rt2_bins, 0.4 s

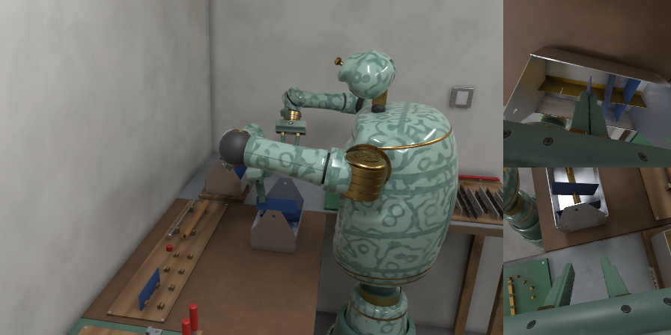R 403 -314 191, -9 47 -88, 99 17 -1, 38. L 403 -26 127, -20 -4 -98, 17 -99 0, 0. Base. Camera -59 1295 786, 33 -87 -37, -93 -36 1

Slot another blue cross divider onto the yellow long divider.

0 128 128 128 128 128 128 166 128 128 118 128 128 128 255 128 128 128
